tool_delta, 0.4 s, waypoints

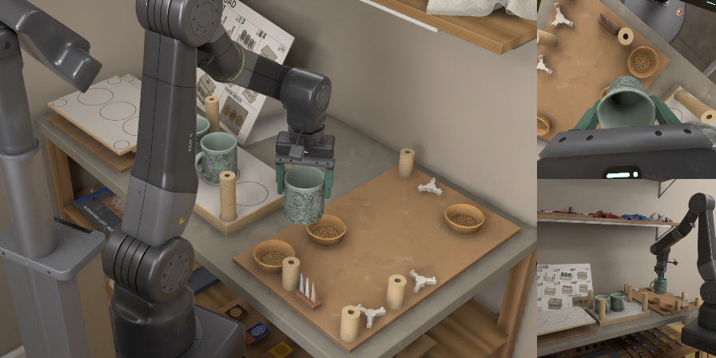R 77 978 1326, 0 100 0, -99 0 15, 83. Base. Camera 1142, 0 58 81, 100 -1 0

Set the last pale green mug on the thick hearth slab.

R456544470499499448490 B500500500
